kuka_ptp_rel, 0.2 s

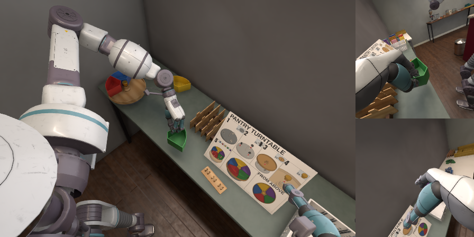R joints 73 38 -35 133 43 -93 113, 610 -45 586, 41 74 -54, 88 -48 1, 119, tips 21 -14 152, 30 130 154, 6 130 154. L joints 67 107 -90 123 140 -40 -70, 322 424 170, -10 -28 -96, -60 78 -16, 0, tips 22 -47 152, 34 -64 155, 10 -66 154. Torso joints 560. Base. Camera 303 -108 1024, 4 57 -82, 100 -9 -1

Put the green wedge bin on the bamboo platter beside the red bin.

R: PTP_REL {A1 0.03, A2 0.00, A3 0.01, A4 0.07, A5 0.01, A6 -0.06, A7 0.04}
L: PTP_REL {A1 1.25, A2 1.04, A3 1.13, A4 -2.52, A5 1.19, A6 -10.03, A7 -6.16}
L: GRIP(0.3)
